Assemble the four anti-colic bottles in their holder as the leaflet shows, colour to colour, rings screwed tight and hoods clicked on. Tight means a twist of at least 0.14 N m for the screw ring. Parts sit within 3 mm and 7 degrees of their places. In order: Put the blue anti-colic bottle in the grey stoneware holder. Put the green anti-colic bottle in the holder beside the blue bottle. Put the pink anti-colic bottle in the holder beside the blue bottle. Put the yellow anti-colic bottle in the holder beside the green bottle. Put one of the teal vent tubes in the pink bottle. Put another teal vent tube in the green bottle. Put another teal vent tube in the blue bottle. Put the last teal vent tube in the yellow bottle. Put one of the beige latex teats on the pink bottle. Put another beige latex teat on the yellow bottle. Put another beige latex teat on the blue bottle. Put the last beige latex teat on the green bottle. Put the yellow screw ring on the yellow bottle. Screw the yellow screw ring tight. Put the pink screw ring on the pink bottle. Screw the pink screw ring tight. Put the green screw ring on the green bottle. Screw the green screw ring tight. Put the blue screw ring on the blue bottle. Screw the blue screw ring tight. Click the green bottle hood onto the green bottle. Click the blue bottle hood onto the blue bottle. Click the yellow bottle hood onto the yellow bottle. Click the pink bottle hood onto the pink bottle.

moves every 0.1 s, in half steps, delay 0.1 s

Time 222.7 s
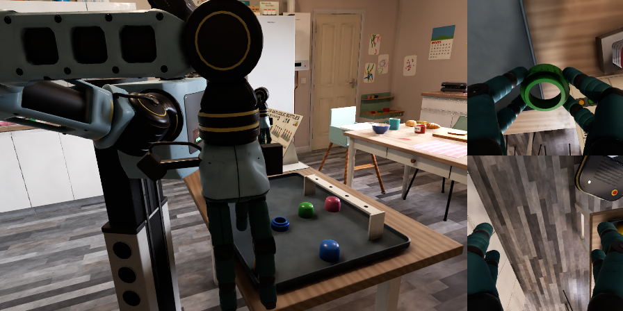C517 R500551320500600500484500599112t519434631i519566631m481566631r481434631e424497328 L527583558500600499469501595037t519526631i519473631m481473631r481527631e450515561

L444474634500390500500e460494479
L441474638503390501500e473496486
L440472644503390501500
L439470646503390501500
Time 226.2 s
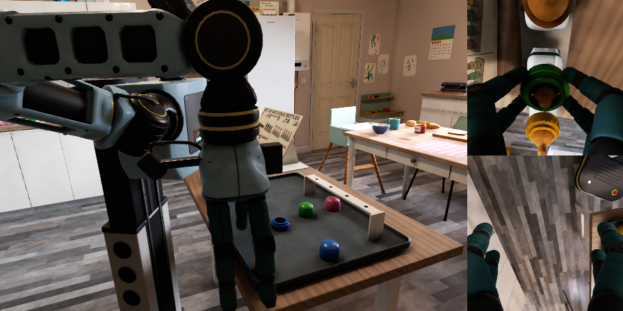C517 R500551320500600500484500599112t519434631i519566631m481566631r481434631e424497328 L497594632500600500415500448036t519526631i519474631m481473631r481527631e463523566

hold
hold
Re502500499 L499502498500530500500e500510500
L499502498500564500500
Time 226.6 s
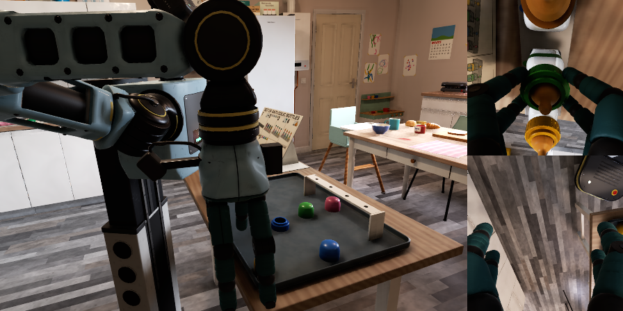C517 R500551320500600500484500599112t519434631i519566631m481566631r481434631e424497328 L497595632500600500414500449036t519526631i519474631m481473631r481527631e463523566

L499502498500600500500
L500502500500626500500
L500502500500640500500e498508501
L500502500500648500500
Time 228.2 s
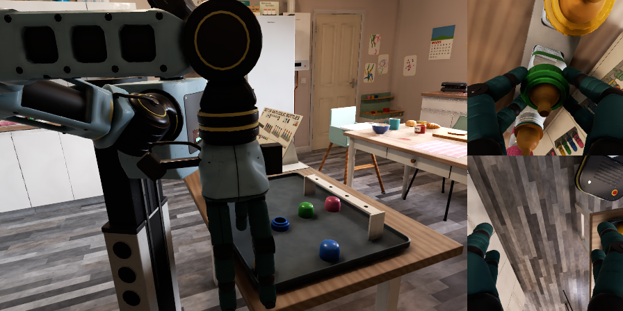C517 R499551320500600500484500599112t519434631i519566631m481566631r481434631e424497328 L496595633500600500583500556036t519526631i519474631m481473631r481527631e463526566

L502502499500652500500i499515496m499515496r499485496
L500502500499652498500i499515496m499516496r499485496
L501502497499650498500i499515496m499516496r499485496
L501502497499650498500i499515496m499516496r499485496e496506498
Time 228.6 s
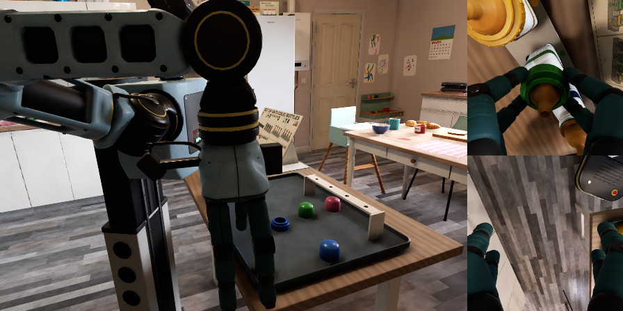C517 R499551320500600500484500599112t519434631i519566631m481566631r481434631e424497328 L497595633500600500597500475036t519526631i519474631m481473631r481527631e463527566

L501502497500650500500i499515496m499516496r499485496
L501502497500646500500i499515496m499515496r499485496
L499502498500626500500i499515496m499516496r499485496
L499502498499598498500t500493498i499511497m499512497r499489497
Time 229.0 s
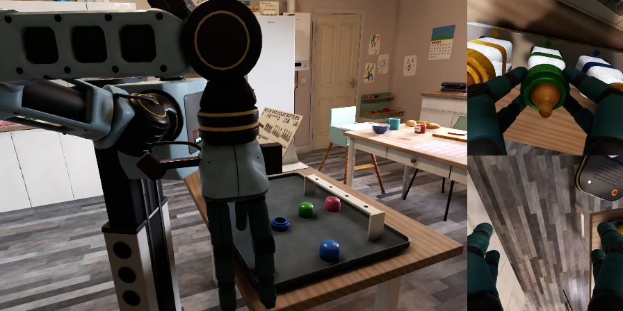C517 R499551320500600500484500599112t519434631i519566631m481566631r481434631e424497328 L497595633500600500547500412036t519526631i519474631m481473631r481527631e462527566

L500502500499560498500t500498499i500504499m500504499r500496499
Lt500501500i500499500m500499500r500501500
L502500499500512500500t500503500i500497500m500497500r500503500
L501500497t500505500i500495500m500495500r500505500
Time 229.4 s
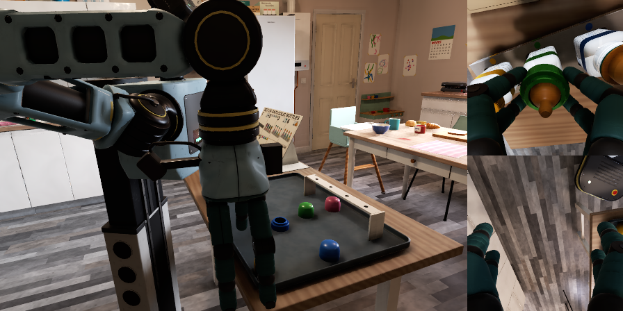C517 R500551320500600500484500599112t519434631i519566631m481566631r481434631e424497328 L497595633500600500516500401039t519527630i519472631m481471631r481528631e462527566

Lt499509500i500491500m500492500r500509500
Lm500492500r500507500
Li500496500m500496500r500504500
L499498498500494500500
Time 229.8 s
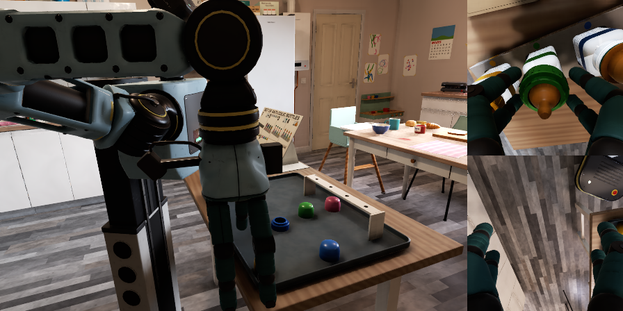C517 R500551320500600500484501599112t519434631i519566631m481566631r481434631e424497328 L497595633500600500514500401055t519536630i519464631m481464631r481536631e462527566

L499500498500470500500e501506502
L500500500500438500500
L500500500500402500500
L500498500500376500500e499504498
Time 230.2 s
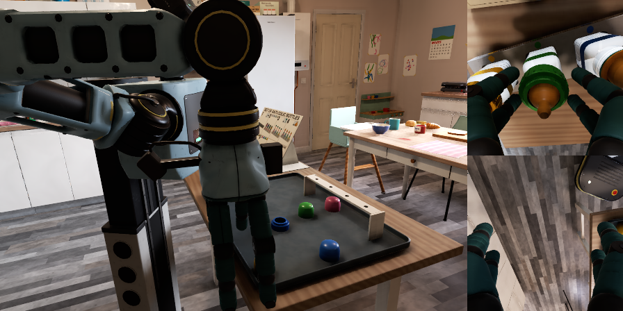C517 R500551320500600500484500599112t519434631i519566631m481566631r481434631e424497328 L497596633500600500534500406056t518536630i519464631m481464631r481536631e462528566

L499498498500362500500
L499498498500356500500
L499498498500354500500
L499498498500352500500
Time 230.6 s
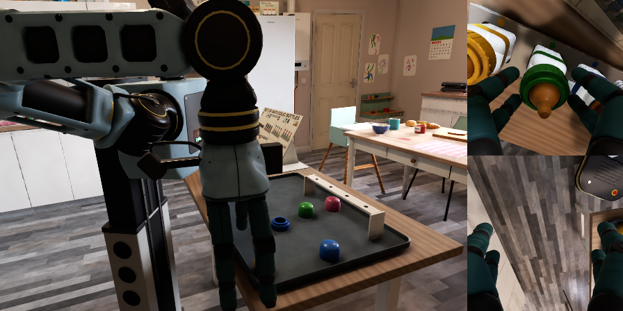C517 R500551320500600500484500599112t519434631i519566631m481566631r481434631e424497328 L497595633500600500590499456056t518536630i519464631m481464631r481536631e462527566

L499498498501352502500e501498502
L499498498501352502500
L499500498500352500500
L500500500500352500500
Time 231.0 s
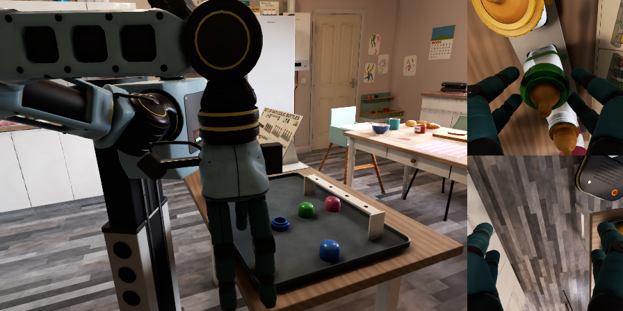C517 R500551320500600500484500599112t519434631i519566631m481566631r481434631e424497328 L497595633500600500593500538056t518537630i519464631m481464631r481536631e462527566

L500498500500352500500e502498499
L500498500500352500500
L501498497500352500500
L501498497500352500500
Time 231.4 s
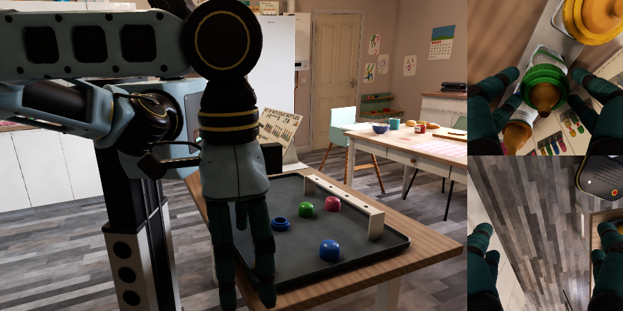C517 R500551320500600500484500599112t519434631i519566631m481566631r481434631e424497328 L497595633500600500534500594056t518537630i519464631m481464631r481536631e462526566

L499498498500352500500e504498502
L499498498500356500500
L499500498500376500500
L499500498500404500500t500494500i500506500m500506500r500494500
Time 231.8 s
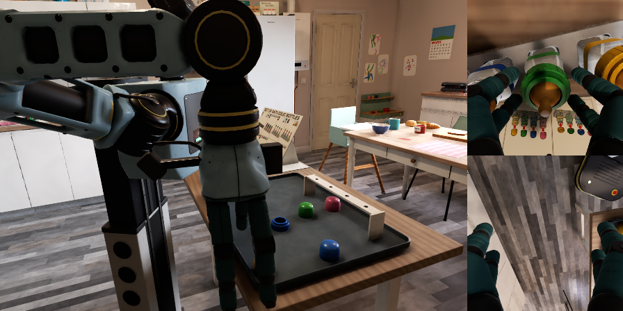C517 R500551320500600500484500599112t519434631i519566631m481566631r481434631e424497328 L497595633500600500454500589056t518537630i519464631m481464631r481536631e462525566

L499498498500442500500t500488500i500512500m500512500r500488500
L499498498t500488500i500512500m500512500r500488500
Lt500489500i500512500m500512500r500488500
Lt500499500i500503499m500503499r500498499
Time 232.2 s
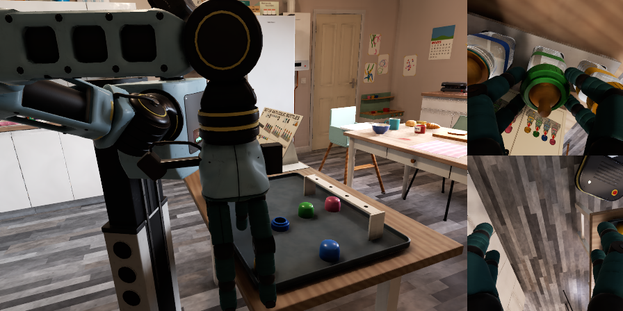C517 R500551320500600500484500599112t519434631i519566631m481566631r481434631e424497328 L496595633500600500427500568039t518527631i519472631m481472631r481528631e462525566

Lt500496499i500509498m500509498r500492498
Lt500492497i500516495m500516495r500485495
Lt500490497
hold
Lr500485496
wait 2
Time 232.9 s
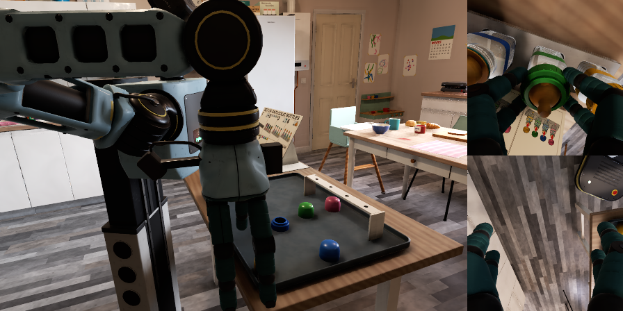C517 R500551320500600500484501599112t519434631i519566631m481566631r481434631e424497328 L496595633500600500427500568037t519526630i519473631m481473631r481527631e463525566

L500498500500530500500
L500498500500562500500e502508499
L499498498500600500500
L501500497500624500500
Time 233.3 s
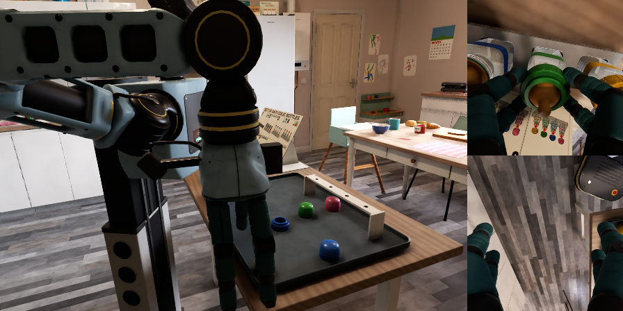C517 R500551320500600500484501599112t519434631i519566631m481566631r481434631e424497328 L497595633500600500449500586037t519526630i519473631m481473631r481527631e463525566

L501500497500638500500
L501500497500646500500e501506502
L499500498500648500500
L499500498500648500500
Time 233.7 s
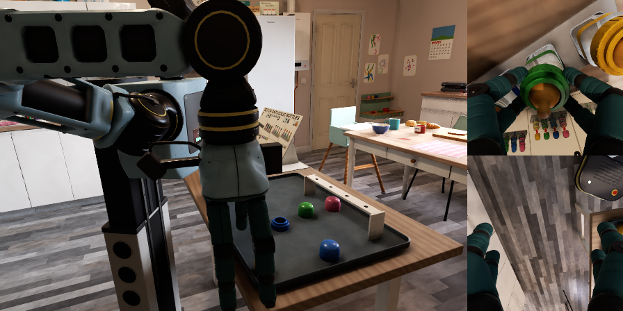C517 R500551320500600500484500599112t519434631i519566631m481566631r481434631e424497328 L497595633500600500526500597037t519526630i519473631m481473631r481527631e462526566

L500500500500648500500e499508498
L499500498500648500500
L501500497500648500500
L501500497500648500500
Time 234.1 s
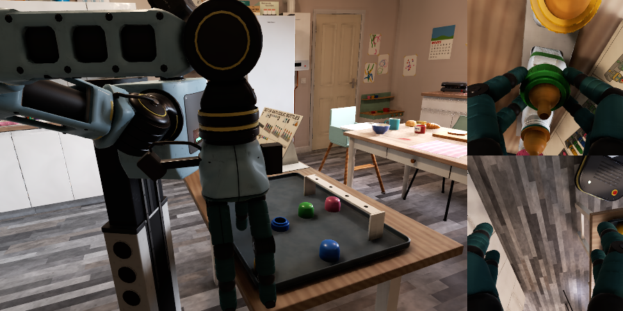C517 R500551320500600500484500599112t519434631i519566631m481566631r481434631e424497328 L496596633500600500589500546037t519526630i519473631m481473631r481527631e462527566

L499500498500648500500e497508499
L500500500499648498500
L499500498499648498500
L501500497499648498500
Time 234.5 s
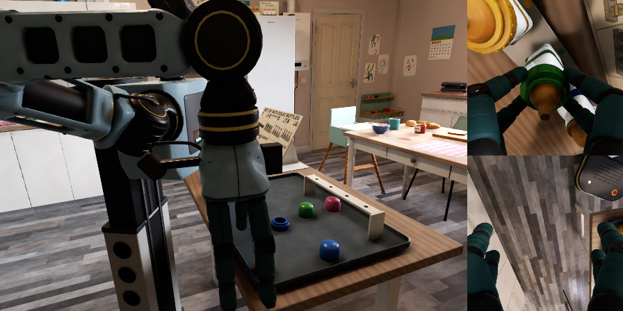C517 R500551320500600500484500599112t519434631i519566631m481566631r481434631e424497328 L496596633500600500593500464037t519526630i519473631m481473631r481527631e462527566

L501500497500648500500e501506502
L501500497500644500500
L501500497500624500500
L499500498499596498500t500494499i500511497m500511497r500489497
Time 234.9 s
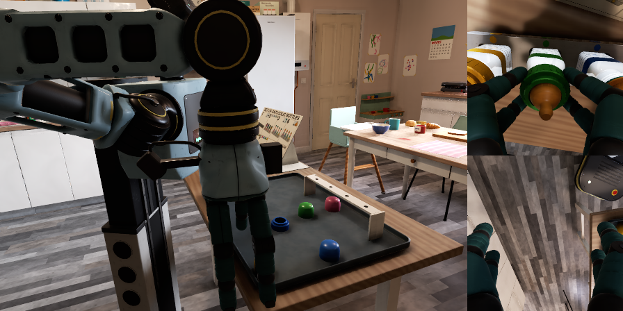C517 R500551320500600500484501599112t519434631i519566631m481566631r481434631e424497328 L497596633500600500539500408037t519526630i519473631m481473631r481527631e462528566

L499500498499558498500t500498499i500504499m500504499r500496499
Lt500501500i500499500m500499500r500501500
Lt500503500i500497500m500497500r500503500
Lt500505500i500495500m500495500r500505500
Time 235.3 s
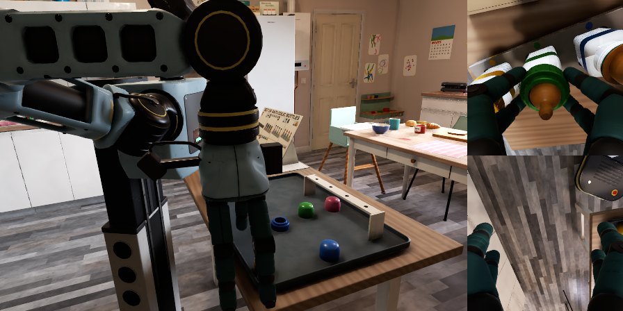C517 R500551320500600500484500599112t519434631i519566631m481566631r481434631e424497328 L496596633501600500515500401041t519528630i519471631m481471631r481528631e462528566

Lt500509500i500492500m500492500r500509500
Li500493500m500492500r500507500
Lt500504501i500496500m500496500
L500498500500496500500
